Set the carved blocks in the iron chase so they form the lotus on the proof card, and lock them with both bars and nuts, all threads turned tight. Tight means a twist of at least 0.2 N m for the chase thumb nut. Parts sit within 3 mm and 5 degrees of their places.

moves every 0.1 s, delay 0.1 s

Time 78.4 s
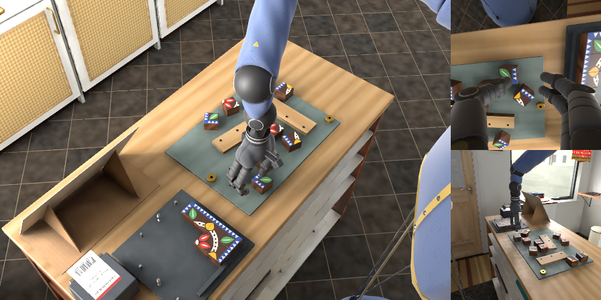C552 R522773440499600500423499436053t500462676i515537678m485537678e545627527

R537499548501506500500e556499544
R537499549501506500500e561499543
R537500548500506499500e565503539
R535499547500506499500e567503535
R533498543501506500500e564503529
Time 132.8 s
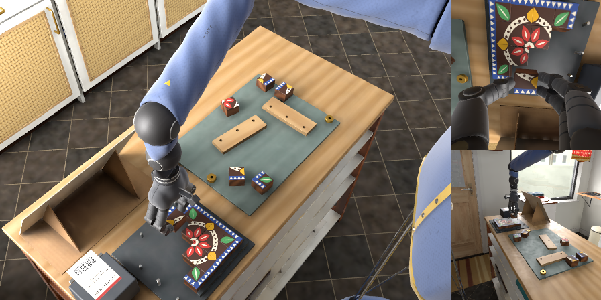C552 R470771408501600500437501422039t500469676i515530678m485530678e520647495

hold
R501499499
R501499498500500501500
hold
hold
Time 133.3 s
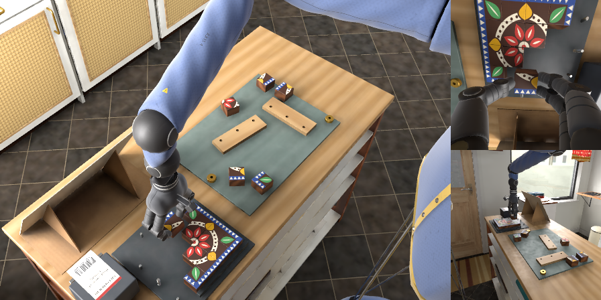C552 R469774407500600500436500424039t500469676i515530678m485530678e520649493

hold
hold
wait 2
R500505500
R499512500
R499517500
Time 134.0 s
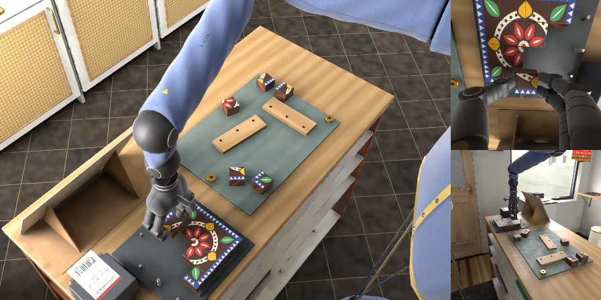C552 R469775407500600500435500424039t500469676i515530678m485530678e520650494

R500518499
R501515499
R501510499
R501505499
R501502499t500512497i500490498m500490498
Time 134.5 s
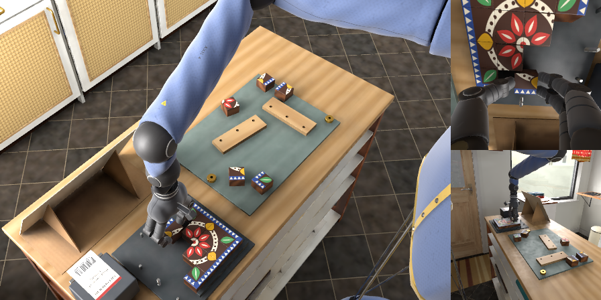C552 R468784407500600500435500424039t500469676i515530678m485530678e519656492

R500500498t500504499i500497499m500497499
R500499498501500499500t500499500i500501500m500501500
R499497497505500495500t500498500i500502500m500502500e488493478
R499496496510500492500t500497500i500503500m500503500e478481457
R499494496513500490500t500497500i500504500m500504500e474477444
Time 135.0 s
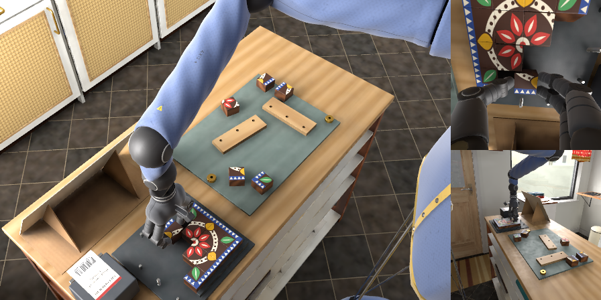C552 R468784407504600505436506424044t500466676i515532678m485532678e517655489

R499493497513500489500t500497500
R501494498513500489500m500503500
R504494500513500490500t500498500i500502500e481473436
R508496505509500494500e488465452
R511495508e496472480
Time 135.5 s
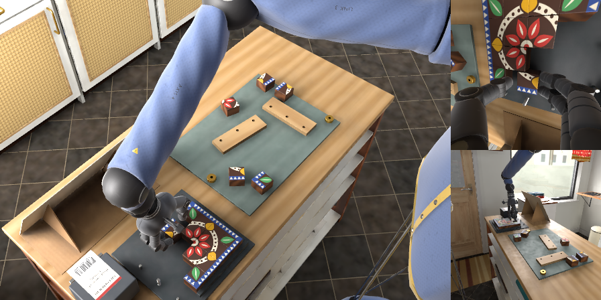C552 R469782408522594526440534428051t500462676i515536678m485536678e507645460

R514499509e501485501
R511498508e501490501
R509500506
R504497503
R503500501
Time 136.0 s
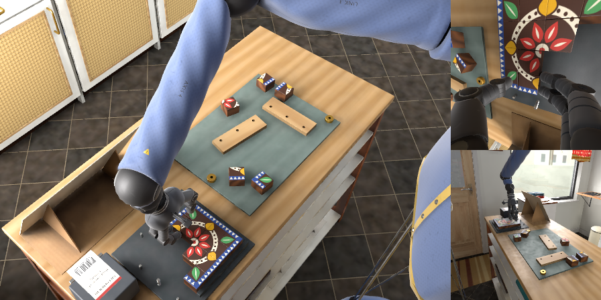C552 R474781412523593528440536429052t500462676i515537678m485537678e506634457

R502499500
hold
hold
hold
R500492498498500501500
R499487497495500504500i500499500e505490517
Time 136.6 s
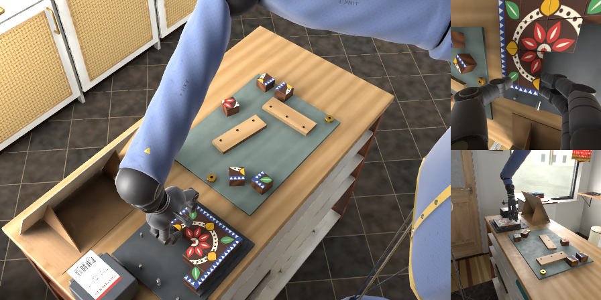C552 R475781412523593527440535429053t500462676i515538678m485538678e506634458

R500485499490500509500e512481536
R503486501485500513500e521480558
R506486507483500513500
R508488514485500512500
R514492528490501508500
